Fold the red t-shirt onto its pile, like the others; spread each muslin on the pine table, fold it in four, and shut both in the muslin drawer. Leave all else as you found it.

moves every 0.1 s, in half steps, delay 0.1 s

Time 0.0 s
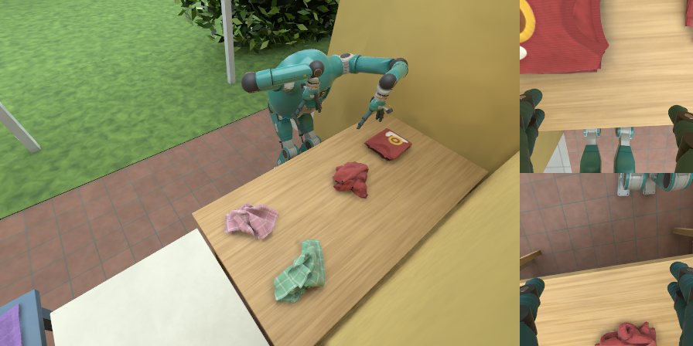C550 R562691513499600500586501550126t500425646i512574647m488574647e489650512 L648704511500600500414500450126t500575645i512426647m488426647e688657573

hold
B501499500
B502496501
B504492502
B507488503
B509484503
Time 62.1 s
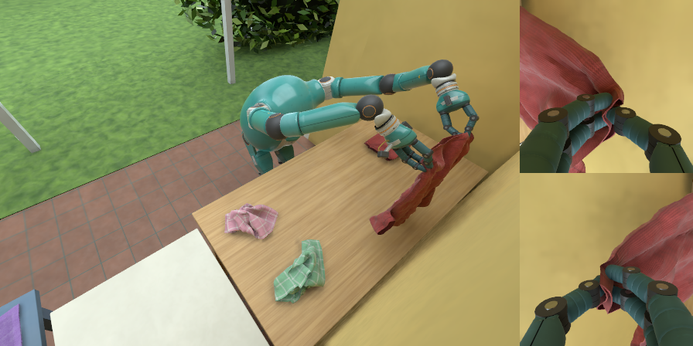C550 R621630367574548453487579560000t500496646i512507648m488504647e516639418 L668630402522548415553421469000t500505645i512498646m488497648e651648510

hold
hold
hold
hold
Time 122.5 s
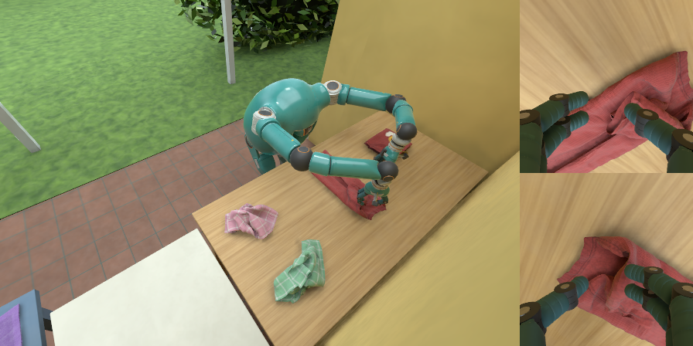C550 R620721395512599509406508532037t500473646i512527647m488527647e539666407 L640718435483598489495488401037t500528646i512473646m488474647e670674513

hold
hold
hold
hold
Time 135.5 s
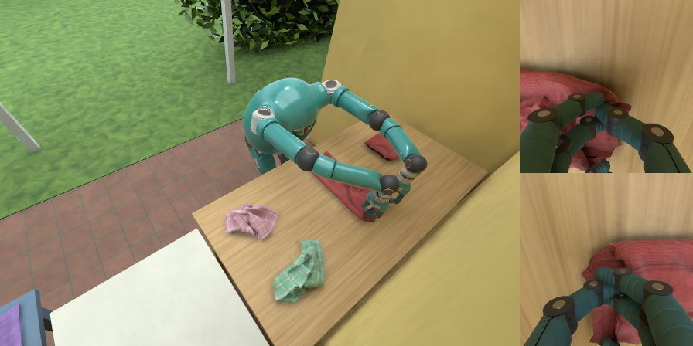C550 R623732387510599508441500581000t500508639i512497642m488495644e548673412 L646730403490599492559500419000t500497643i512490647m488502644e641677481

Rt500472506i500526505m500524504
R500498502498500502500t500468507i500526505m500530505
R500500500496500503500t500472506
R502500500497500505500t500473507i500527508m500529508
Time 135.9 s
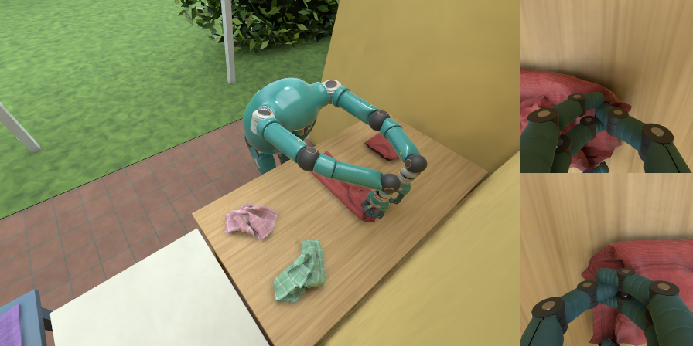C550 R623731387508599506441500581000t500497639i512504642m488503642e548673412 L646730403490599492559500419000t500497643i512490647m488502644e641677481

R502498502t500486502i500516503m500515503
R500498502498500502500i500508501m500506500
R498498500498500502500
R500498500498500502500t500498501i500500499m500500499
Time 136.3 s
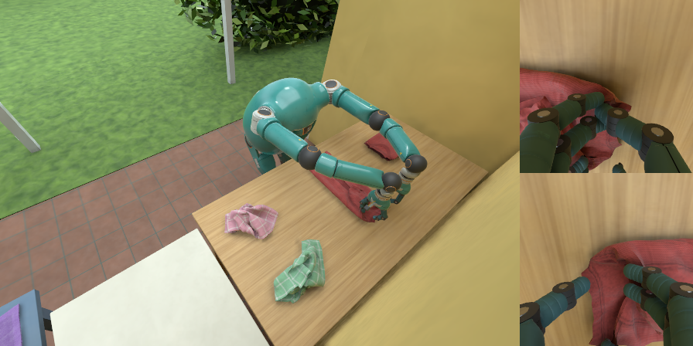C550 R623731388506600505441500580035t500474644i512526648m488526648e550672413 L646730403490599492559500419000t500497643i512490647m488502644e641677481

R500498500497500505500t500499501
hold
R500500500498502502500
R500500500498502502500
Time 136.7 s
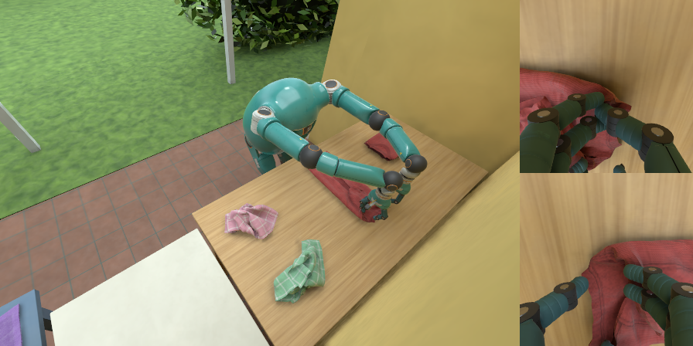C550 R623731388504600503441500581036t500473645i512526647m488526647e551672414 L646730403490599492559500419000t500497643i512490647m488502644e641677481

R502498500496500503500
R502498500496500503500t500501500
R500500502498500502500i500499500
R500500502500500502500
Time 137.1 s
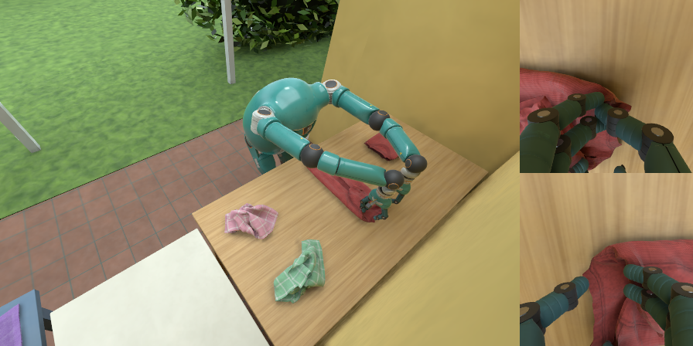C550 R623731388502600501441501581035t500473645i512526647m488526647e552671415 L646730403490599492559500419000t500497643i512490647m488502644e641677481

R500500500
hold
hold
R496506501
R494514501
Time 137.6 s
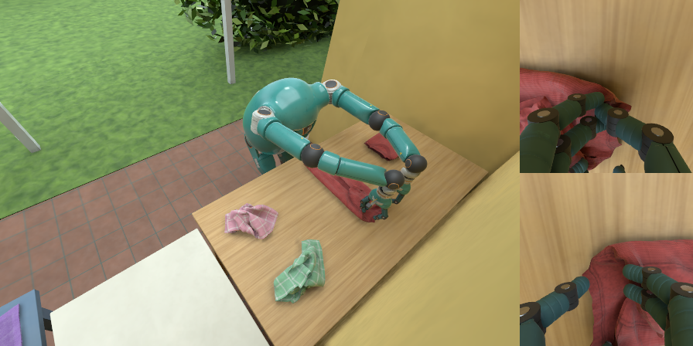C550 R623731388501600501441500581034t500474645i512525647m488526647e553671415 L646730403490599492559500419000t500497643i512490647m488502644e641677481

R494518501498500502500
R494516501
R496514501
R494514499
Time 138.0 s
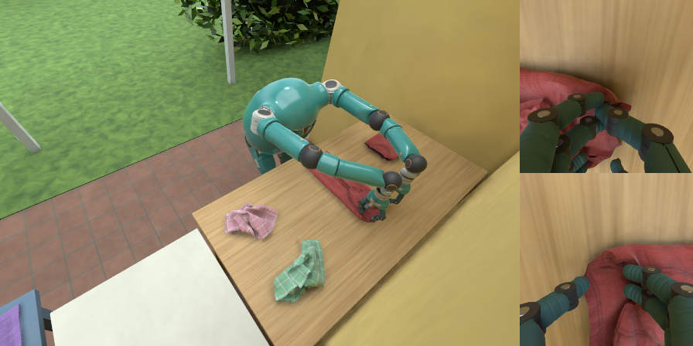C550 R622734388500600500441500581034t500474645i512525647m488526647e551673414 L646730403490599492559500419000t500497643i512490647m488502644e641677481

R496510501
hold
hold
hold
R500502500
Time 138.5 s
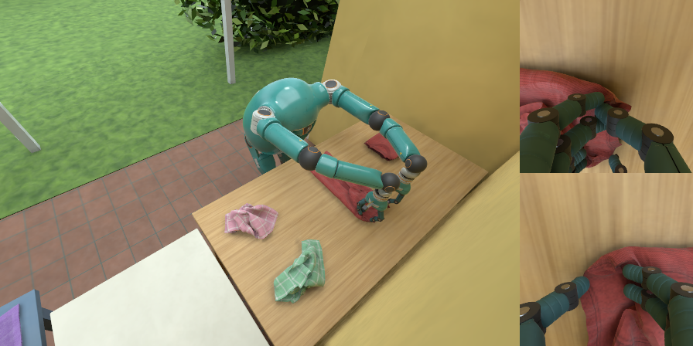C550 R621736388500600500441500581034t500474645i512525647m488526647e550673413 L646730403490599492559500419000t500497643i512490647m488502644e641677481

R500504500
R500506500
R500508500
R500508500
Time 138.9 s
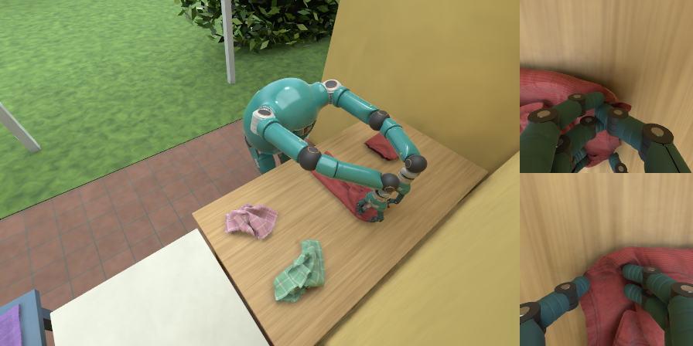C550 R621736388500600500441500581034t500474645i512525647m488526647e550674413 L646730403490599492559500419000t500497643i512490647m488502644e641677481

R500508500
R500508500
Ri500501500m500500499
hold
R500508498
hold
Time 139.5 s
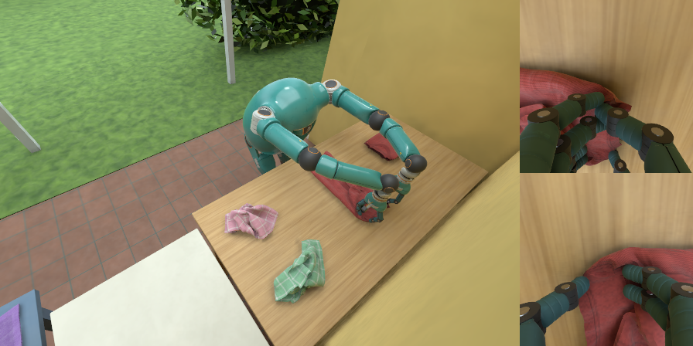C550 R621738388500600500441500581034t500474645i512525646m488525646e550674413 L646730403490599492559500419000t500497643i512490647m488502644e641677481

Rt500501500i500500501m500499500
Rt500506499i500496500m500496500
Rt500510498i500493499m500492499
Rt500509498i500493499
Rt500505499
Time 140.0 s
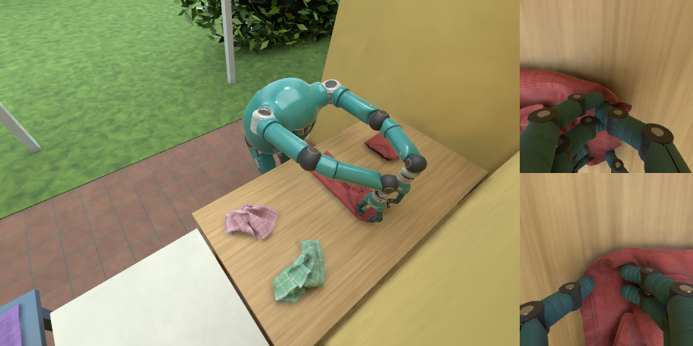C550 R621738388500600500441500581026t500479644i512522645m488522646e550675413 L646730403490599492559500419000t500497643i512490647m488502644e641677481

Rt500501500i500497500m500498500
Rt500509497i500491498m500492498
Rt500519492i500483495m500484495
R500506498t500525487i500478492m500479492
Rt500520490i500481493m500483493
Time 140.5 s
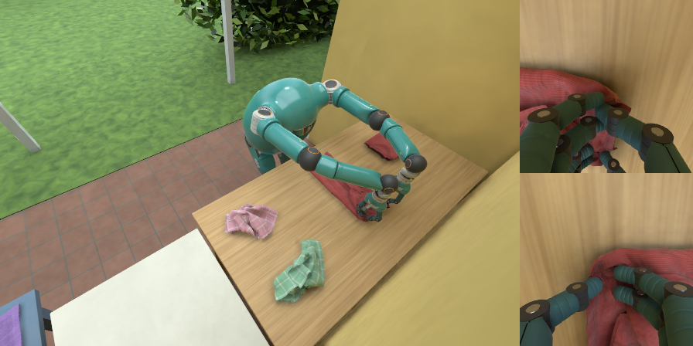C550 R621738388500600500441500581004t500491641i512512643m488512643e550675413 L646730403490599492559500419000t500497643i512490647m488502644e641677481

R500504500i500486495m500487495
Rt500512494i500487495
R502504500t500513493i500486494m500488495
R502506498i500486494m500488495
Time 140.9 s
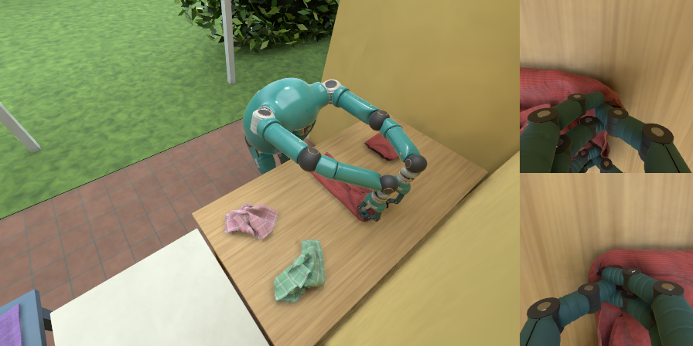C550 R621739388500600500441500581000t500500638i512503642m488502641e550675413 L646730403490599492559499419000t500497643i512490647m488502644e641677481

Rt500515492i500485493m500487494
R500506500500500502500t500515491
Rt500516490i500485492m500486493
R500508498i500484492
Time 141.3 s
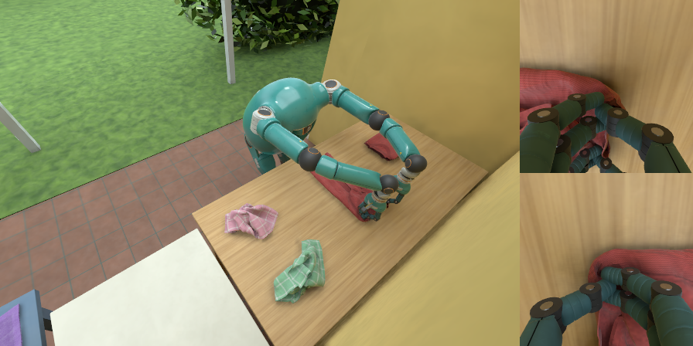C550 R621739388500600500441500581000t500501639i512503642m488501642e551675413 L646730403490599492559499419000t500497643i512490647m488502644e641677481

hold
Rt500516490
hold
Rm500486493
Ri500483492
R500506500t500517489m500486492
hold
R500508498i500483491m500486492
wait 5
R500506498
hold
Ri500482491
hold
Rt500518488m500486492
hold
R498500500502500498500m500486492 L498498502
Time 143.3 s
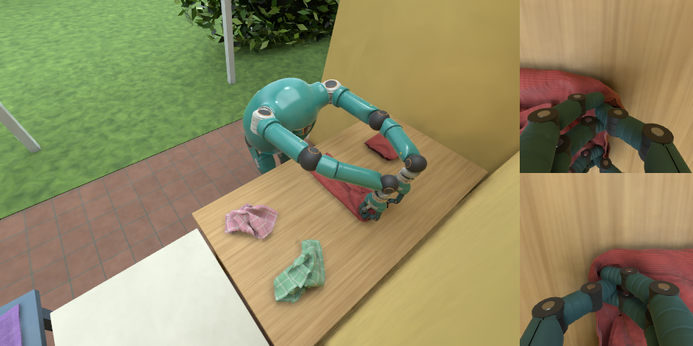C550 R621738388500600500441500581000t500501640i512502643m488499642e551675414 L646730403490599492559499419000t500497643i512490647m488502644e641677481

R495490505 L497492505
R493480507503500495500 L495488507
R495472507503498494500m500486492 L493486509
R495472507503500494500i500483491 L495486509
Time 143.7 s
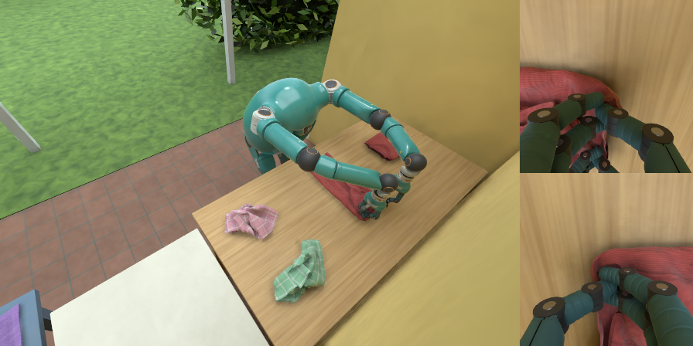C550 R620736389501600501441500581000t500502640i512501643m488499642e548673412 L646729404490599492559500419000t500497643i512490647m488502644e643677482

R495474509503500495500 L495488509
R493474507503500495500t500518488m500486492 L493488507
R493472507503500495500 L495488507
R495472507505500495500 L495486509
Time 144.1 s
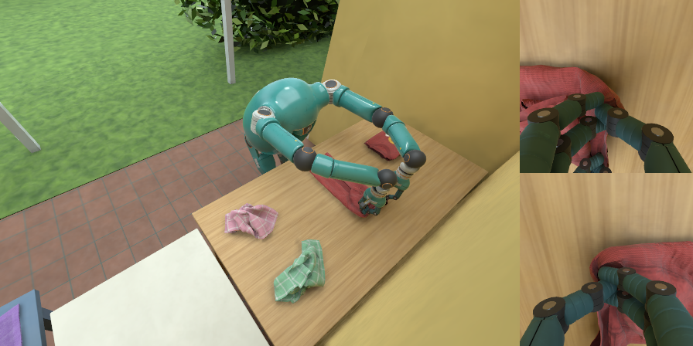C550 R619731390505600503441500581000t500502640i512500643m488499642e544670410 L644726406491599492559499419000t500497643i512490647m488502644e645675484

R495474507505500495500m500485492 L493488509
R495482507 L495490507
R496492503i500483490
R500498500t500518487m500485491
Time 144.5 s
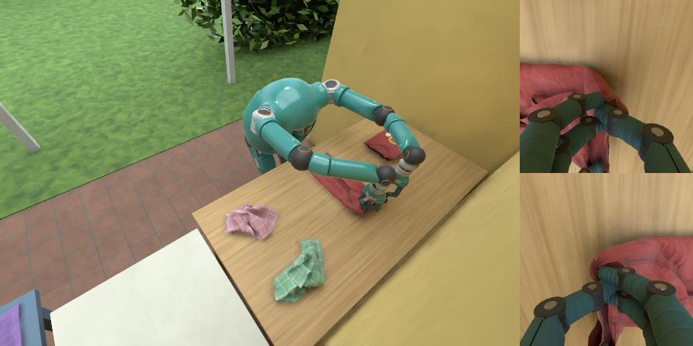C550 R618725392509599506441500581000t500502640i512500643m488499643e540668408 L643724407490599492559499419000t500497643i512490647m488502644e647674486

hold
hold
hold
hold
hold
hold
hold
Ri500485491
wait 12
